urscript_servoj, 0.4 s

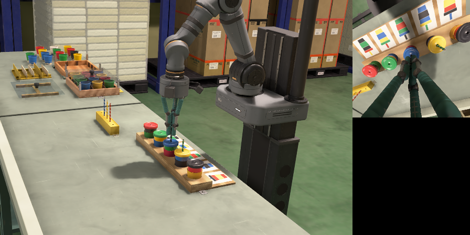R joints -54 58 17 126 -10 42 -36, 436 109 117, 0 1 -100, -34 94 1, 5. Torso joints 786. Base. Camera 1111 1427 706, -44 -83 -34, -89 44 6
servoj([-0.9452, 1.0162, 0.2974, 2.2052, -0.1791, 0.7407, -0.6200])
rq_move(244)
set_torso([0.786])
set_base([0.000, 0.000, 0.0000])

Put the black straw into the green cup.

servoj([-0.9551, 1.0282, 0.3641, 2.2292, -0.1484, 0.6347, -0.5966])
rq_move(223)
